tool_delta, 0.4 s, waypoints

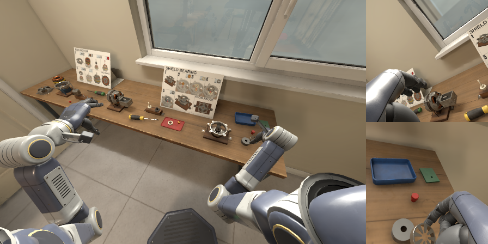R 379 541 363, -17 96 22, 79 0 61, 22, tips 15 21 124, 15 71 126, 7 45 62, -10 43 56, -22 42 51. L -343 356 342, -3 84 54, 4 55 -84, 96, tips 15 12 123, 21 -106 124, 4 -106 125, -13 -107 122, -28 -104 102. Base. Camera 641, 0 74 67, 100 0 0

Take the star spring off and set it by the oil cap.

R441516542498472511485t501519496i502481495m500500500r500500500l500500500 L500500500 B500500500
